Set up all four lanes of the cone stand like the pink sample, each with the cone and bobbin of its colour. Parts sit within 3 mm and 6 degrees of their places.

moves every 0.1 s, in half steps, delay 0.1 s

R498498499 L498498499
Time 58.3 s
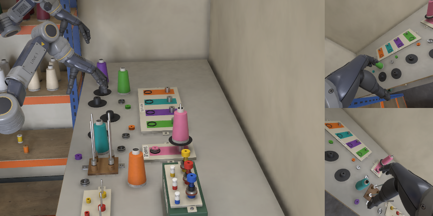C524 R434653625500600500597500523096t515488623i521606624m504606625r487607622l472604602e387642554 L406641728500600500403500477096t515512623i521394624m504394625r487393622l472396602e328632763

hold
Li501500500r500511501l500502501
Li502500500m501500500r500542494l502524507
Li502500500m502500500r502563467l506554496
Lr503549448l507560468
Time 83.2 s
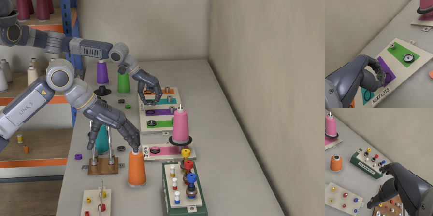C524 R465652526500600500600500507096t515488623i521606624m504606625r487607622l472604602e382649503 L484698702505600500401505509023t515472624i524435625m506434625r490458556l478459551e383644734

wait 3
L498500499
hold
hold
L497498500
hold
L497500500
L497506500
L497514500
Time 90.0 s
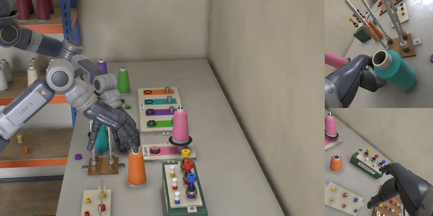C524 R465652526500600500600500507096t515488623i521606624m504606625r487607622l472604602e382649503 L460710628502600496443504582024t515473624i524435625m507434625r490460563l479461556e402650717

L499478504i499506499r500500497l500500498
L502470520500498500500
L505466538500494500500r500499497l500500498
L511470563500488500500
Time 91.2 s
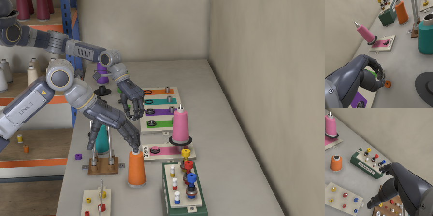C524 R465652526500600500600500507096t515488623i521606624m504606625r487607622l472604602e382649503 L469697669503600497423504564024t515473624i524435625m506434625r490457556l478459551e385643734

L519496600501480498500e474496513
L520500599501480498500e480496509
L520504599500480500500e485500506
L520504599500482500500e489500504
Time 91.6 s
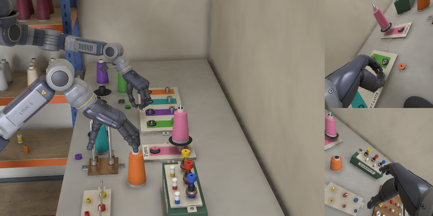C524 R465652526500600500600500507096t515488623i521606624m504606625r487607622l472604602e382649503 L473696691504600498414504551023t515472624i524435625m506434625r490457556l478459551e378642737

L520504599500482500500t501492498e494502501
L518506599502480501500t501491498e500498500
L517506596503480500500i499505499e503498500
L518502586501482498500m500505498e508498499
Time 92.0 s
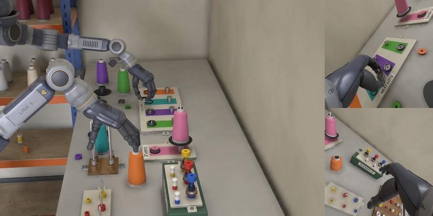C524 R465652526500600500600500507096t515488623i521606624m504606625r487607622l472604602e382649503 L478698714503600498407504538023t515472624i524435625m506434625r490457556l478459551e376642738

L515502571500486500500e508498496
L509502543500492500500e511498496
L503500518501496498500t501490497
L498498506
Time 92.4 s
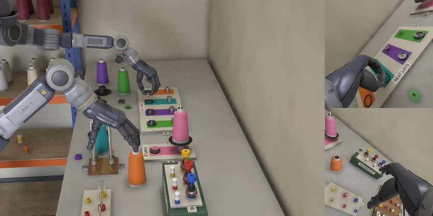C524 R465652526500600500600500507096t515488623i521606624m504606625r487607622l472604602e382649503 L481699729503600498404504528023t515472624i523435625m506434625r490457556l478459551e378641737

hold
L498498499t501490498i499506498
Lm501505498
Lt501489498
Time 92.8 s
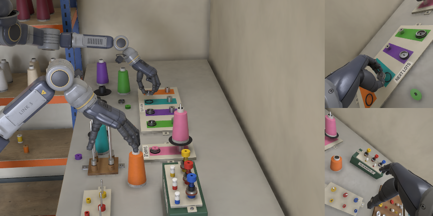C524 R465652526500600500600500507096t515488623i521606624m504606625r487607622l472604602e382649503 L481698730504600499404504527023t516472624i523435625m506434625r490457556l478459551e378641737

hold
hold
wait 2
L497498497
hold
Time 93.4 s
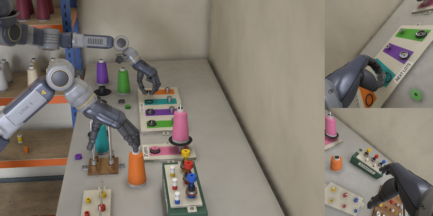C524 R465652526500600500600500507096t515488623i521606624m504606625r487607622l472604602e382649503 L482698730504600499404504527023t515473624i523435625m507434625r490457556l478459551e378641737

hold
hold
L498506499
L500514497
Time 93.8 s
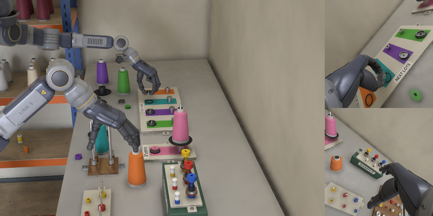C524 R465652526500600500600500507096t515488623i521606624m504606625r487607622l472604602e382649503 L482698730504600499404504527023t515473624i523435625m507434625r490457556l478459551e378641737

L500522497
L500528497
L500524497
L498518499
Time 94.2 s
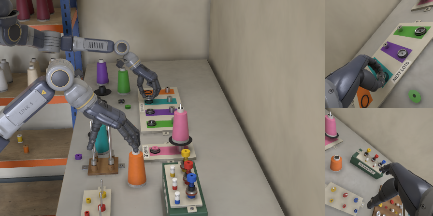C524 R465652526500600500600500507096t515488623i521606624m504606625r487607622l472604602e382649503 L482704729504600499404504527023t515473624i523435625m507434625r490457556l478459551e379644736

L497512497
L498506499
hold
hold
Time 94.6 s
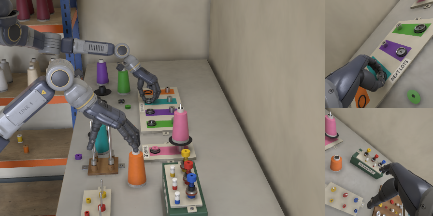C524 R465652526500600500600500507096t515488623i521606624m504606625r487607622l472604602e382649503 L482707729504600499404504527023t515473624i523435625m507434625r490457556l478459551e379646735

hold
L497500500t500494498i500502499m500503499
Lt500501500i500501500m500501500
L498500499t500501500i500499500m500498500
L498498499m500499500
